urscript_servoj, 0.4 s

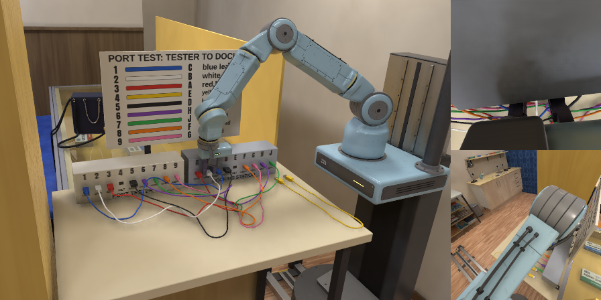R joints 20 53 20 92 -48 49 98, 623 -91 60, 0 -12 -99, -100 1 0, 22. Torso joints 590. Base. Camera 1057 973 599, -39 -84 -38, -91 41 5
servoj([0.3475, 0.9238, 0.3565, 1.6024, -0.8457, 0.8473, 1.7152])
rq_move(177)
set_torso([0.590])
set_base([0.000, 0.000, 0.0000])

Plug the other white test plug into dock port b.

servoj([0.3446, 0.9128, 0.3597, 1.5998, -0.8402, 0.8665, 1.7045])
set_base([0.000, 0.000, -0.0001])
